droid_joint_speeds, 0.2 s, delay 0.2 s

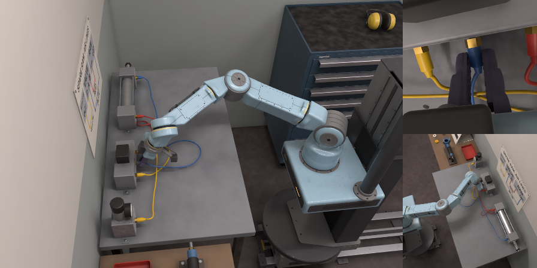R joints 27 71 76 70 -106 73 24, 784 41 55, 47 2 -88, 0 -100 -2, 12. Torso joints 453. Camera 694 921 1143, -10 -67 -73, -99 12 2

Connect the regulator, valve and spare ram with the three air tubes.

[0.07, -0.04, 0.01, 0.16, -0.01, -0.02, 0.11, 0.99, 0.000]
